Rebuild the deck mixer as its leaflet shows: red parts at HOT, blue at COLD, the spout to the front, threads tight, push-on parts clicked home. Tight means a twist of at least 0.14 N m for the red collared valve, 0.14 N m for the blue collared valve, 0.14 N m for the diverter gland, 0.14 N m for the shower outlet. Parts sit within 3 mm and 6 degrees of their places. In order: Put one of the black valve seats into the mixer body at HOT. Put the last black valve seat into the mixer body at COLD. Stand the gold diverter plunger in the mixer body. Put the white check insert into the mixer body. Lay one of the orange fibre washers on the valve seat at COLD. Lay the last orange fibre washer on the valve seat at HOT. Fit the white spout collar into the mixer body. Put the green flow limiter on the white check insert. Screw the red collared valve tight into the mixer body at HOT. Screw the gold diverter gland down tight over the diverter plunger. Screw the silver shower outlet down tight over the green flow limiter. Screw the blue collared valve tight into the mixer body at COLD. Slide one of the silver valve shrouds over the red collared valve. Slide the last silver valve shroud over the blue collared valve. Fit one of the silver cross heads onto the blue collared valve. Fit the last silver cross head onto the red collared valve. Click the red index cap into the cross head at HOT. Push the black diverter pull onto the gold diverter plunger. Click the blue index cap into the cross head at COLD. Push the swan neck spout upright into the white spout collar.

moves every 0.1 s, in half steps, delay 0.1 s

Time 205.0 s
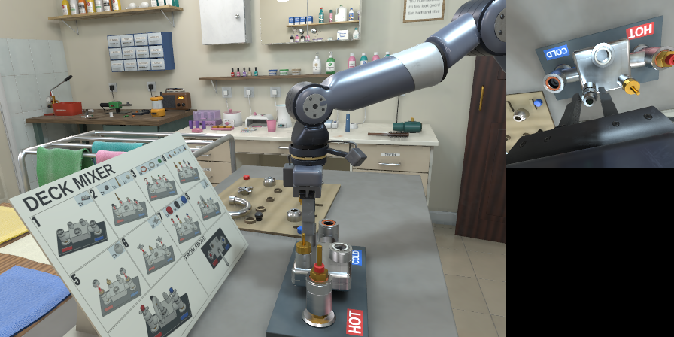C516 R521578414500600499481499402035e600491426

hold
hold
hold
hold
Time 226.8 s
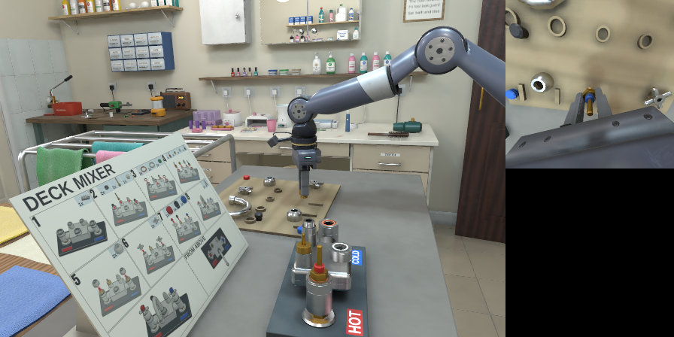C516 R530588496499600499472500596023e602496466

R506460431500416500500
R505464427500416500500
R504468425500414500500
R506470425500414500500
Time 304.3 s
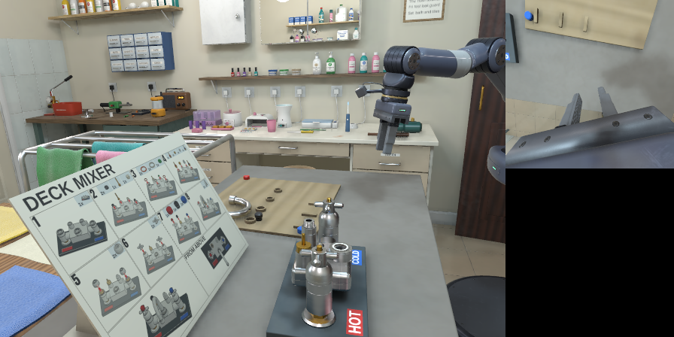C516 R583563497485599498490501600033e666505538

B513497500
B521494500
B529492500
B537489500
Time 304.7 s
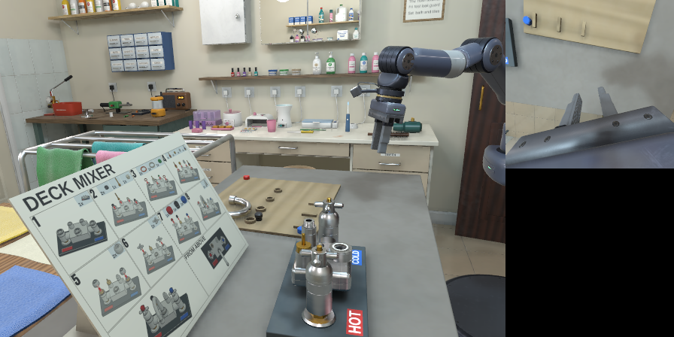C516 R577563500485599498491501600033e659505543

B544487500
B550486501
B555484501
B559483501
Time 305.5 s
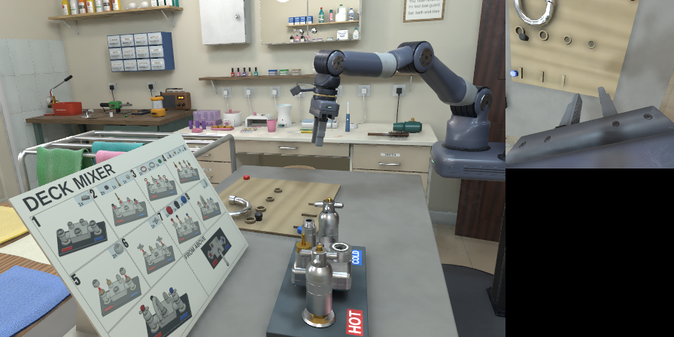C516 R537563530485599498490501600033e617505574

B566481501
B564481501
B561482500
B557484500
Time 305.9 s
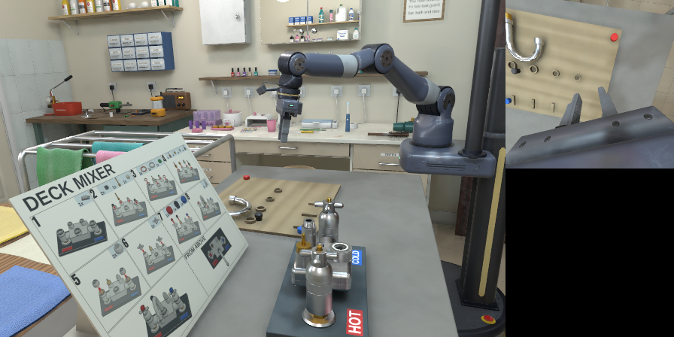C516 R513563547485599498490501599033e594505591

B551485501
B546487501
B539489500
B531491500
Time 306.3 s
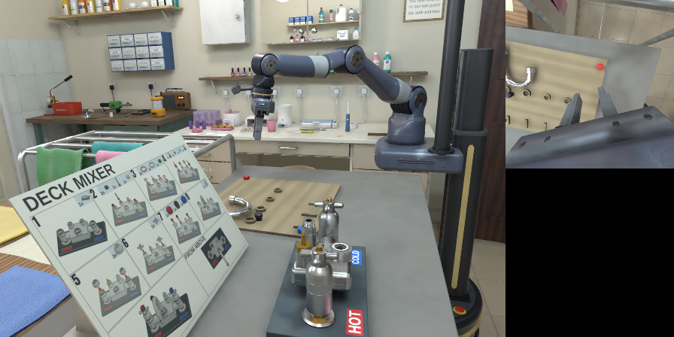C516 R495563560485599498490501599033e577505603

B523493500
B516495500
hold
hold
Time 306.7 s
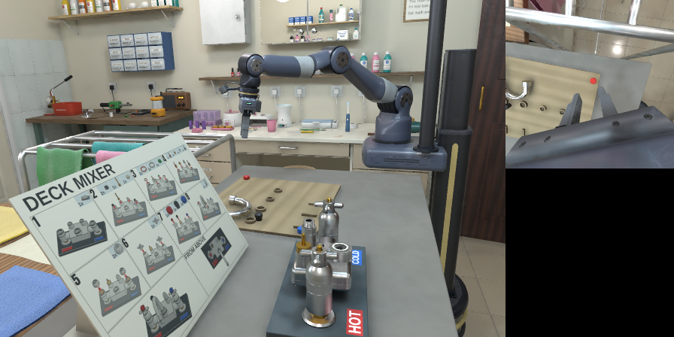C516 R488563566485599498490501599033e571505608

hold
hold
hold
R502498502
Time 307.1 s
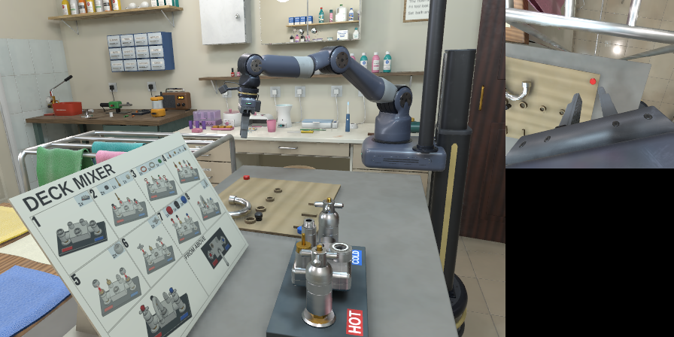C516 R488563565485599498490501599033e571505608

hold
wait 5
R504514501
R505536503
R505568505500498500500
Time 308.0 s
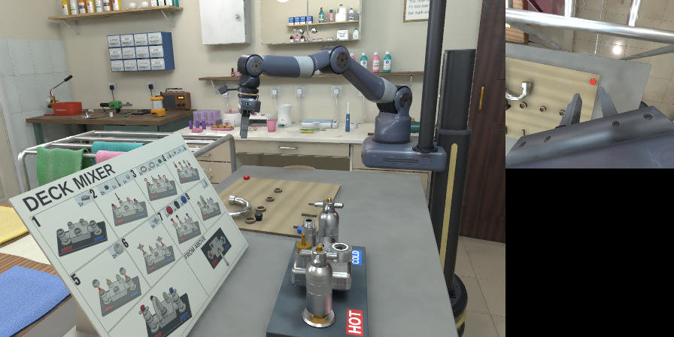C516 R488567565485599498490501599033e571505608

R505590505
R507598505
R507586505
R505562503
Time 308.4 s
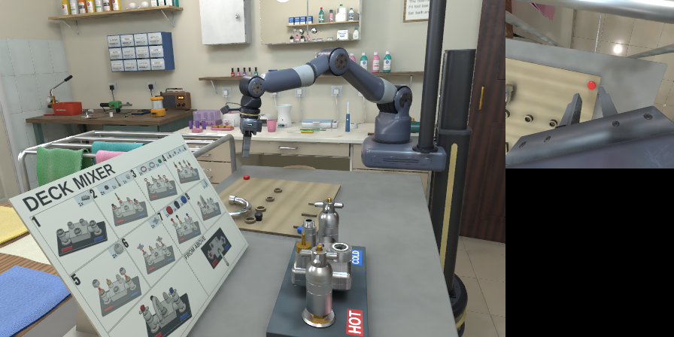C516 R489585566486599498489501599033e570508607

R502538502
R502516502
hold
R502498502
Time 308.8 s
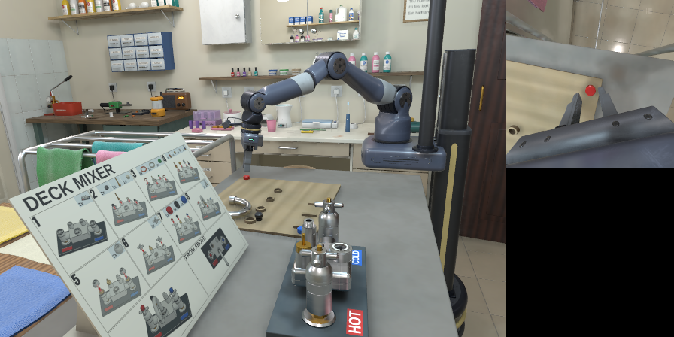C516 R489593566485599498489501599033e569510607

hold
hold
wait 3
R502510502502498489500
R502524502502498481500
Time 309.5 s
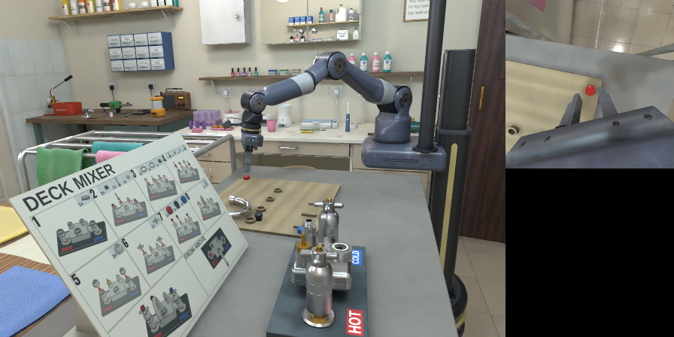C516 R489593566488599498489501599033e568512606

R500530502501500485500
R502522502501500494500
R502516502
R502510502
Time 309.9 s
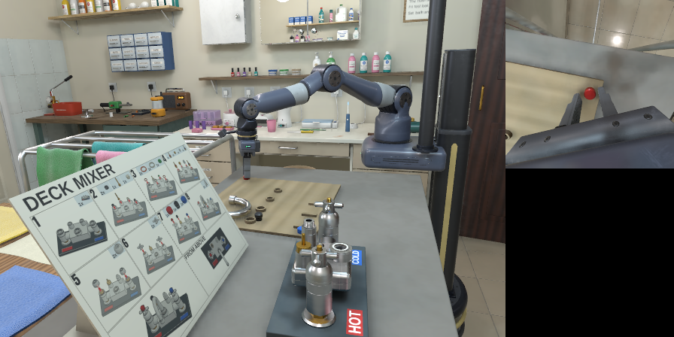C516 R489599566496600499488501599033e565521606

R502506502
R502500502
hold
hold
R502498502500500500467
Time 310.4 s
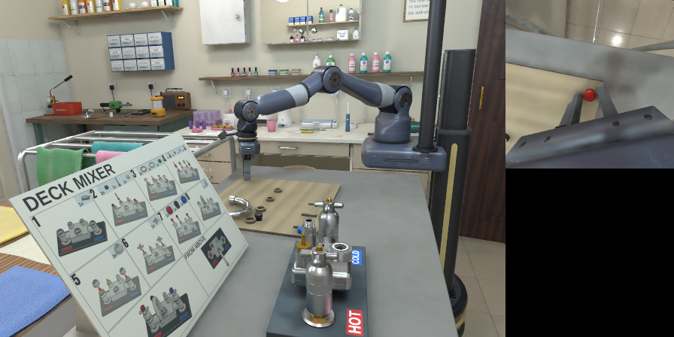C516 R489600566496600499488501599033e564521606

hold
hold
hold
hold
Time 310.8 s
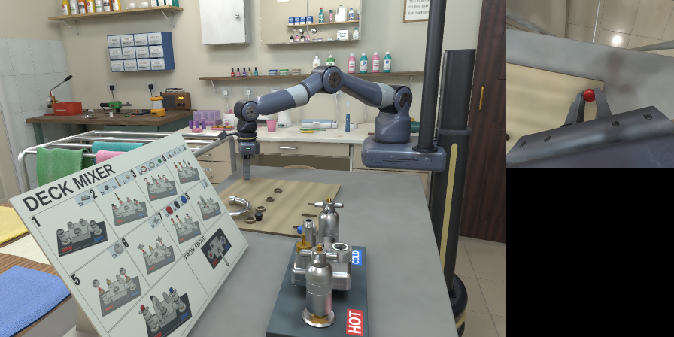C516 R489600566496600499488501599021e564521606

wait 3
R502478502
R501456506
R502430526500502500500
R501410547500504500500
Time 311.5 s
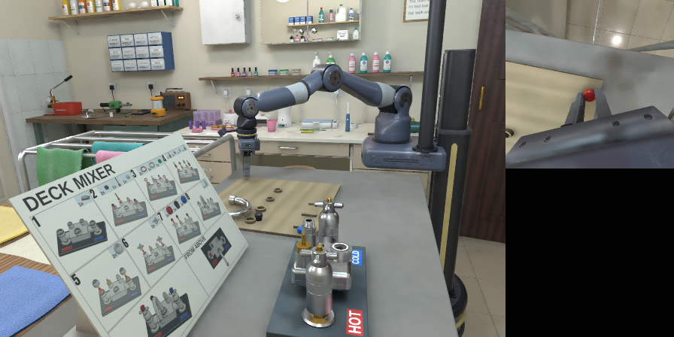C516 R489594567496600499488501599021e565516607

R500396562500504500500
R501396566500504500500
R501404566500504500500
R501416559500504500500
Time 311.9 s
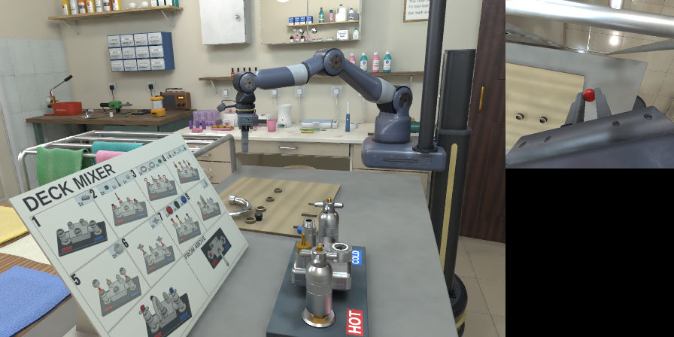C516 R488572580495600499492501600021e569502616

R502440543
R502460526
R503480512
hold
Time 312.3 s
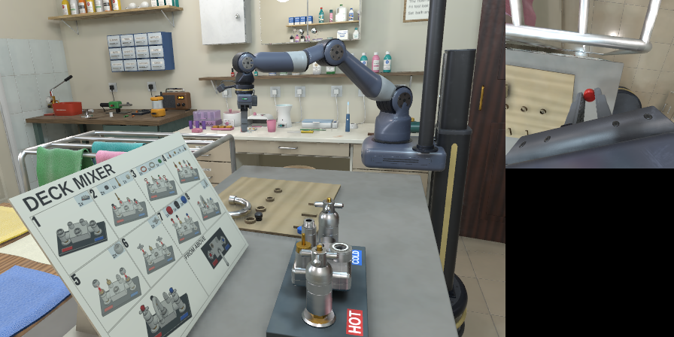C516 R488561588495600499493501600021e570498619

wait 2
R502498502
B498501500
B492502500
B484504500
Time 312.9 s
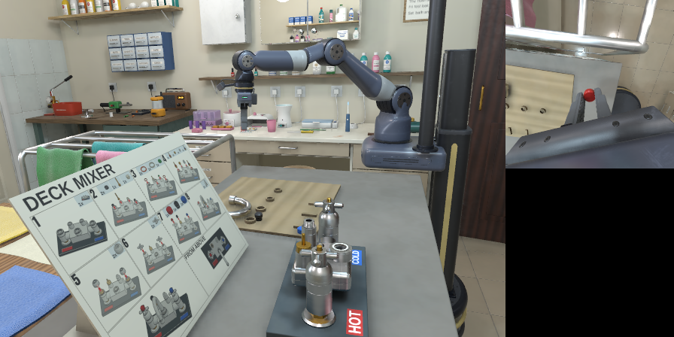C516 R488561588495600499493501600021e571498618

B474506500
B466509500
B458511500
B452513500
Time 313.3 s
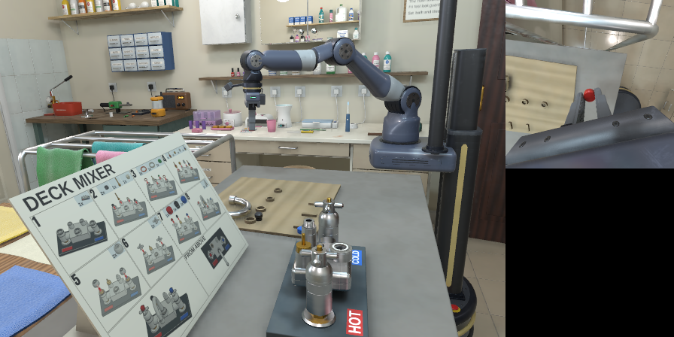C516 R499561581495600499493501600021e583498610

B447514500
B442515501
B437516501
B434517500
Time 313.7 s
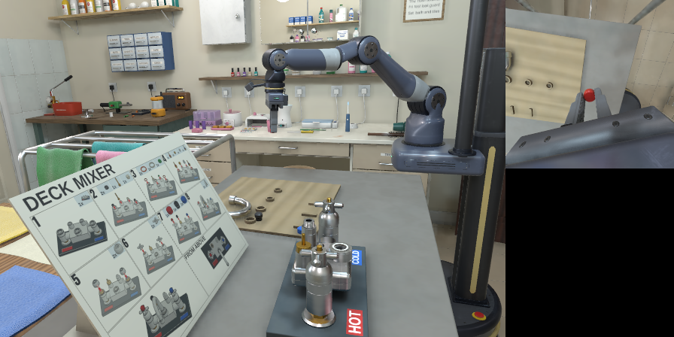C516 R519561566495600499493501600021e605498595

B433517500
B432517500
B434517500
B435517500
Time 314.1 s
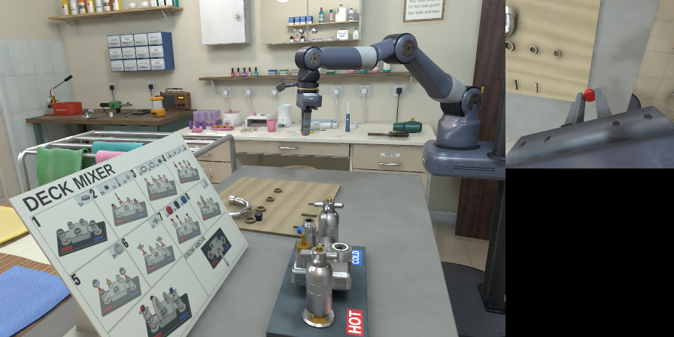C516 R545561549495600499493501600021e629498578

B438516501
B443515500
B449513500
B455512500
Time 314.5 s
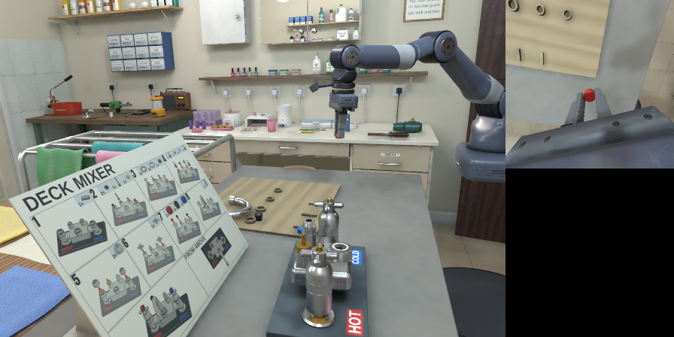C516 R567561534495600499493501600021e651498564

B462510500
B469508500
B478505500
B487503500
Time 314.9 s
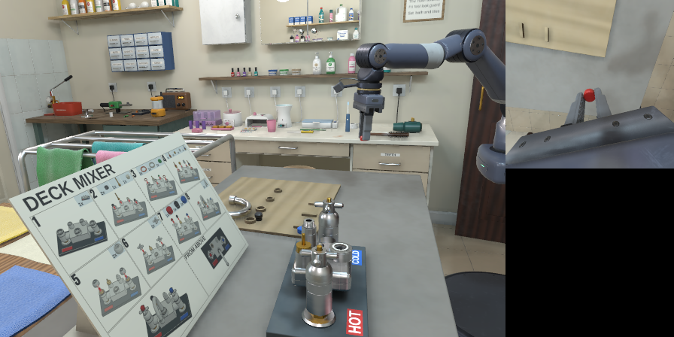C516 R581561525495600499493501600021e663498555

B495502500
B500505500
B501511500
B501518500
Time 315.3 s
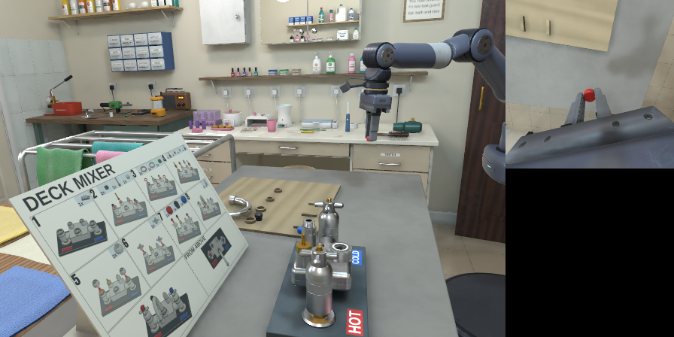C516 R582561523495600499493501600021e663498553

B502524500
B502531500
B503538499
B503544499
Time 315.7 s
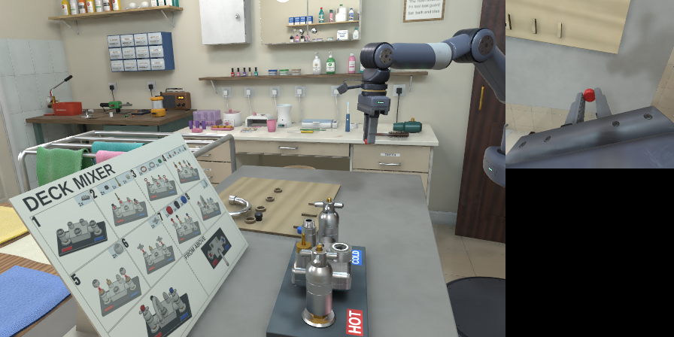C516 R577561512495600499493501600021e658498541

B503549499
B504554499
B504558499
B504562499
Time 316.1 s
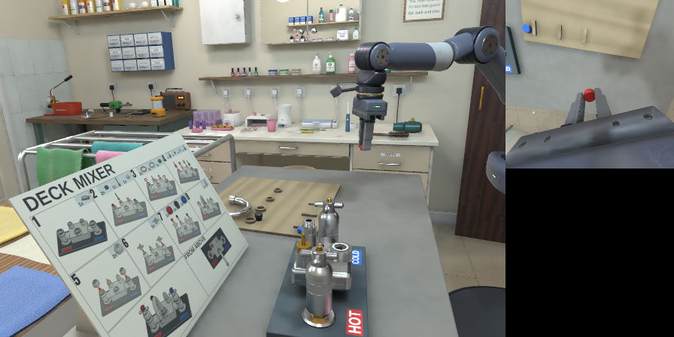C516 R568561492495600499493501600021e648498520

B504566499
B505568499
B505570499
B505570499
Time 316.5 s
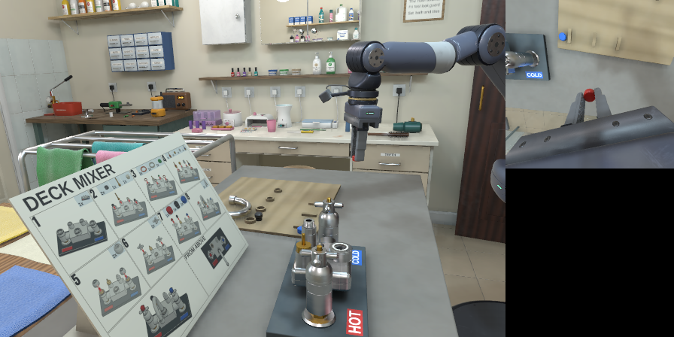C516 R556561465495600499493501600021e636498493

B505571499
B505572499
B505571499
B505569499
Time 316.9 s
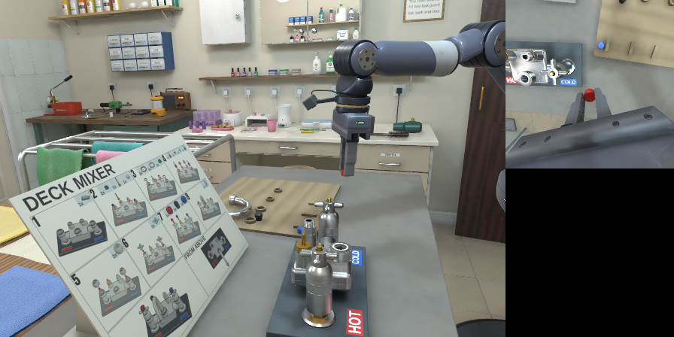C516 R543561438495600499494501600021e623498464

B504567499
B504563499
B504559499
B504555499
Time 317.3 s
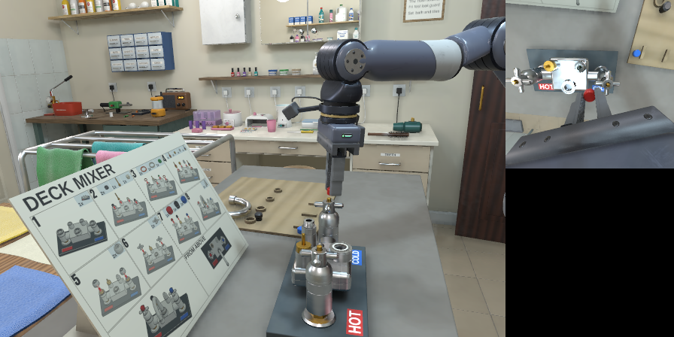C516 R531561412495600499494501600021e612498439

B503551499
B503546499
B503540500
B503533500
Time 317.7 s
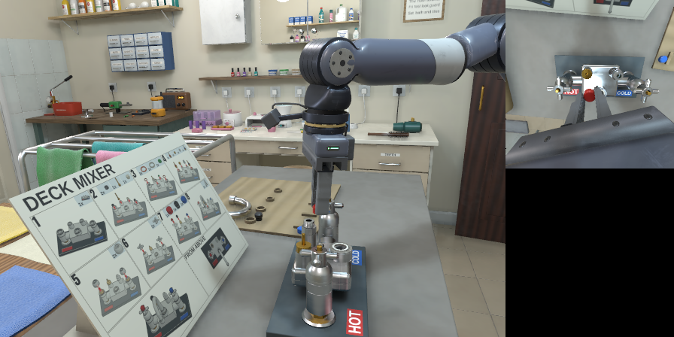C516 R522561393495600499494501600021e603498421

B502527499
B501520499
B500513500
hold
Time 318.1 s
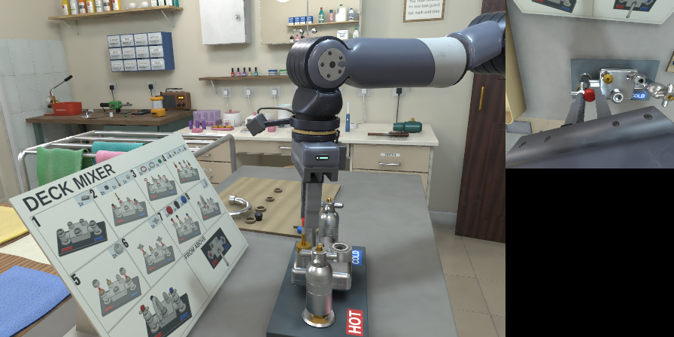C516 R517561383495600499494501600021e599498413

hold
hold
hold
hold
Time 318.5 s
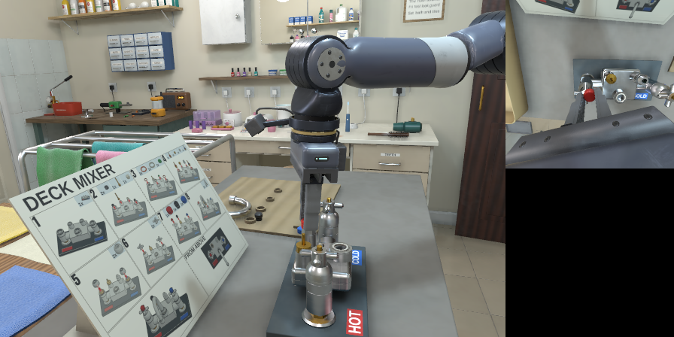C516 R517561383495600499494501600021e599498412

hold
hold
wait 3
R514502490
R522506482500498500500
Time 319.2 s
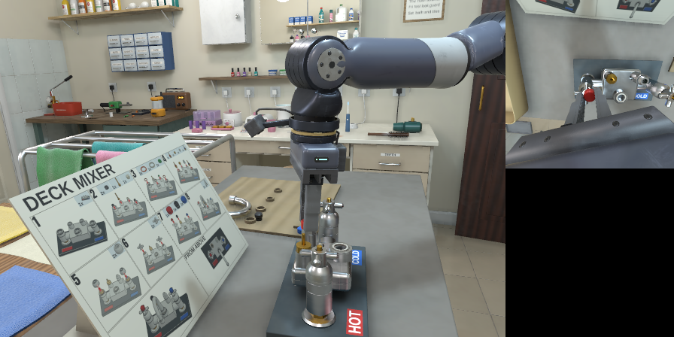C516 R518561382495600499494501600021e600497412

R520510483
R512516491
R507512496
hold
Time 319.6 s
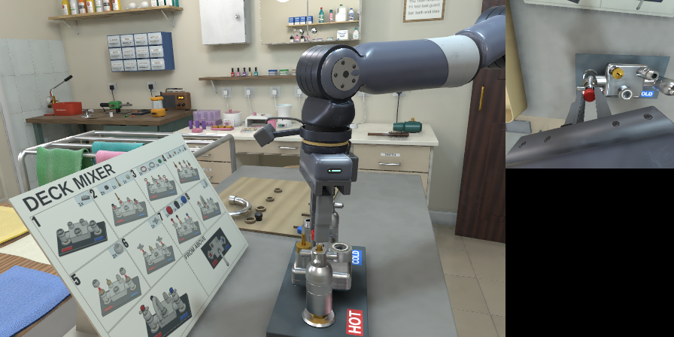C516 R521564379495600499493501600021e602496411

hold
hold
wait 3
R502508501
R500516502
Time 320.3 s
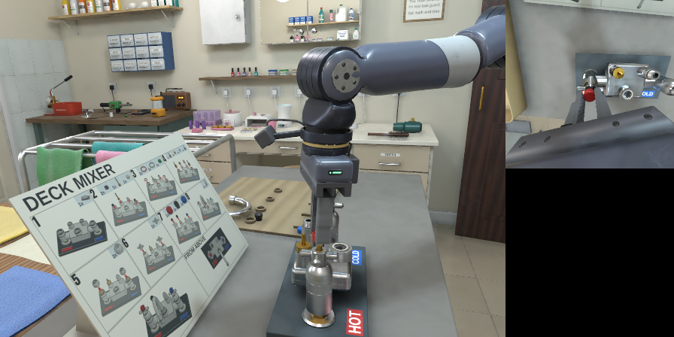C516 R521565379495600499493501600021e601496411

R500518502
R502512501
R502508501
hold
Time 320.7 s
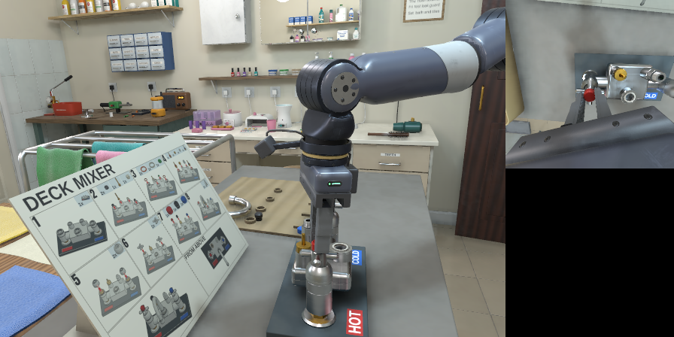C516 R520568379495600499493501600021e601496411

hold
R502506501
R502510501
R502514501
R502518501
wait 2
R500512502
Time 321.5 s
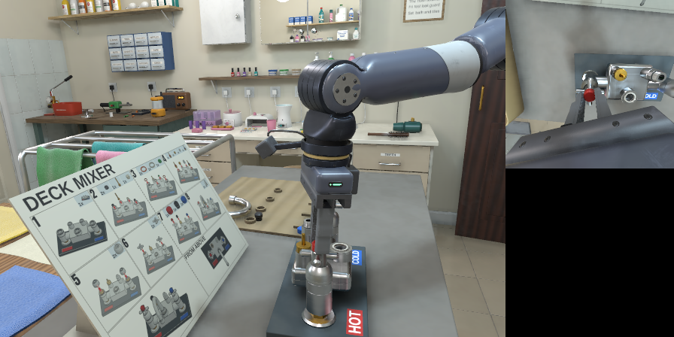C516 R521568379495600499494501600021e601496411

R500506502
R502500501
R502494501
hold
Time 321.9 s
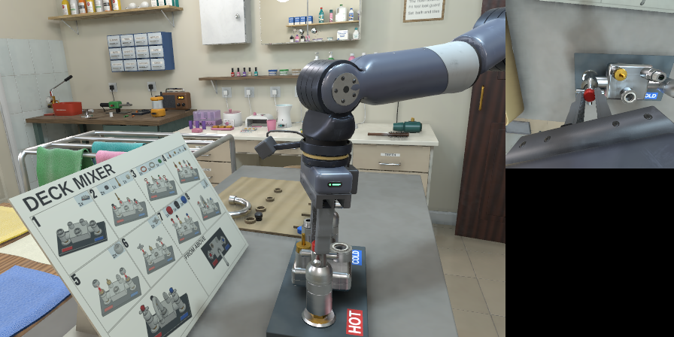C516 R521568379496600499493501600021e601496411

hold
R502492501500500500510
R502492501500500500508
R502496501
hold
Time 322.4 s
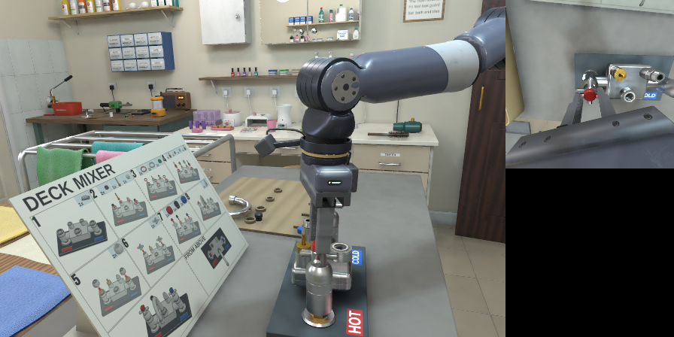C516 R521567379495600499494501600029e601496411

hold
hold
R503478503500498500503
R499460513
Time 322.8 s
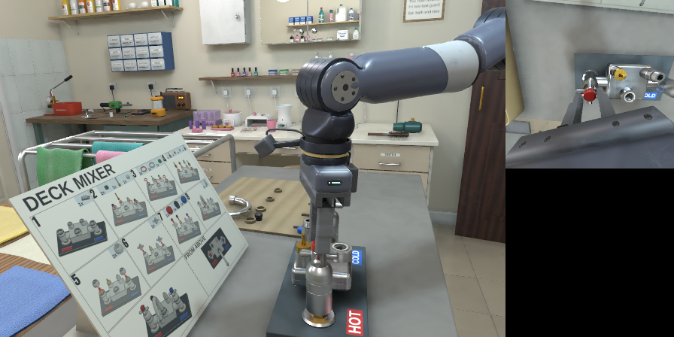C516 R520566379496600499493501600030e601496411

R491460547499496504500
R485474584499492504500
R479488610499490504500
R474502622499490506500
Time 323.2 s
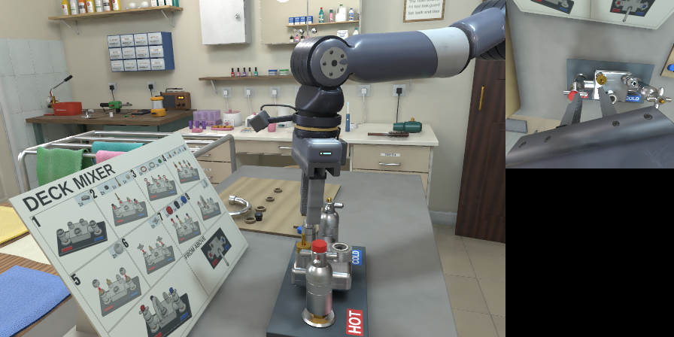C516 R516560399492600498487501599032e602491419

R475510625499490506500
R475516625499488506500
R475522624499488506500
R475526624499490506500
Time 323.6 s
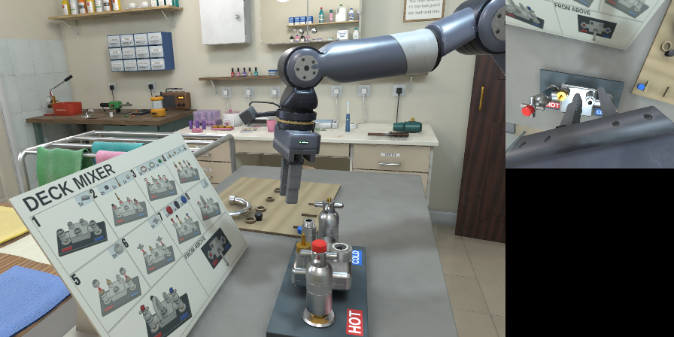C516 R510565426488599496478501598032e600490432

R476528621499490506500
R476530621499490506500
R475534624498490507500
R476538619498488507500
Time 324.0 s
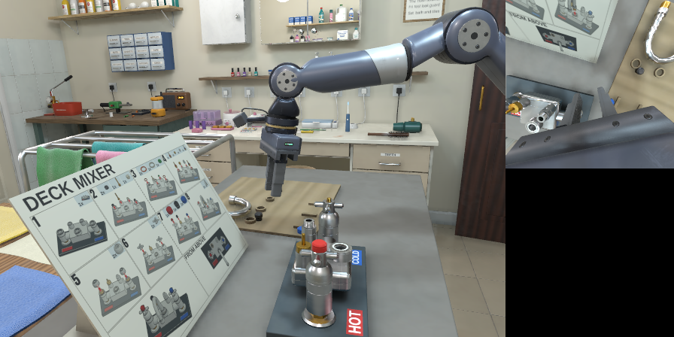C516 R504571449484599494472502596032e596496445

R477542617499488506500
R478546612499490506500
R481554597499492506500
R484558578499492506500
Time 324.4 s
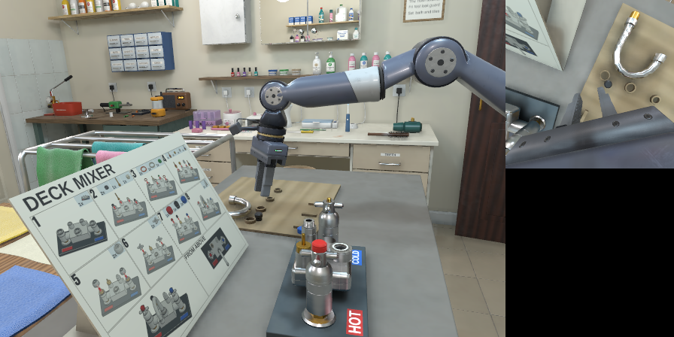C516 R498584475480598491463501593032e591509458

R492552543
R500540516
R502520501
hold
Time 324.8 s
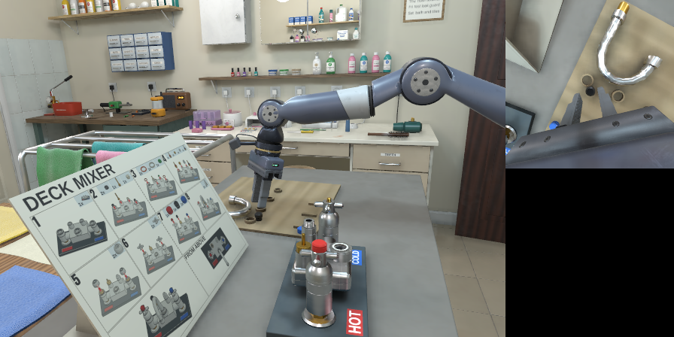C516 R498591479479597491462501592032e590515462

hold
R502498500
hold
hold
R502498500
R501498498
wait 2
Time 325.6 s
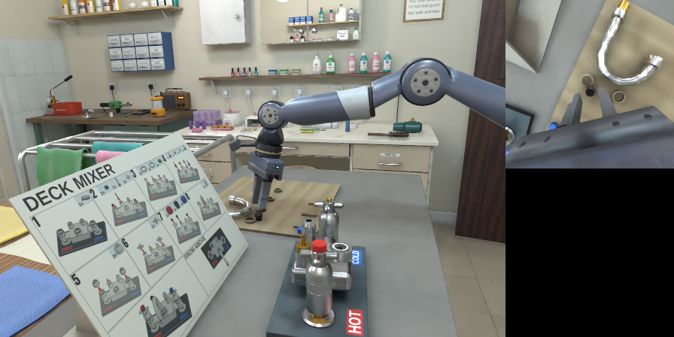C516 R498591478479597491462501593032e589515462

hold
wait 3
R502510501500500498500
R502524501501500496500
R502526501
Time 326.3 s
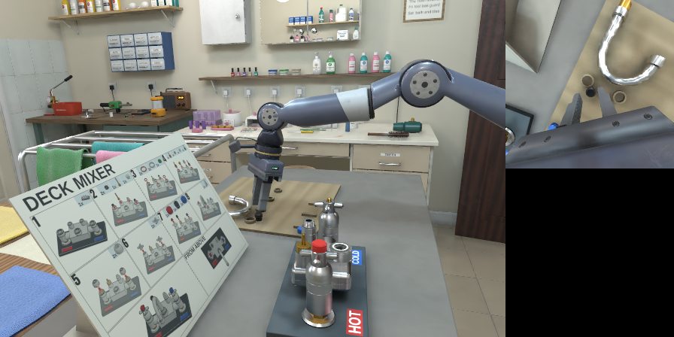C516 R498594479481598491462501593032e589518462

R504520499
R504516499
R502512500
hold
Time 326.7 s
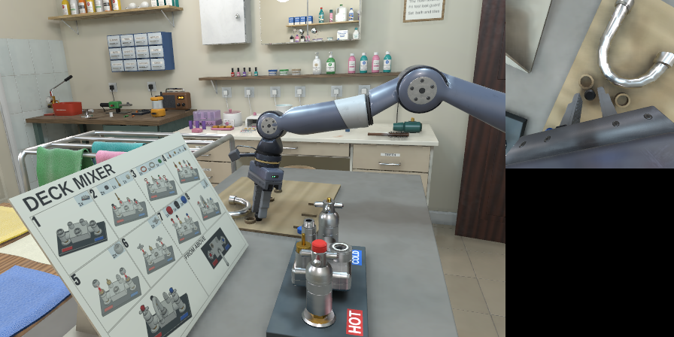C516 R498598478481598491462501593032e588519462

R502500501
R502498501
hold
R502498500500500500468
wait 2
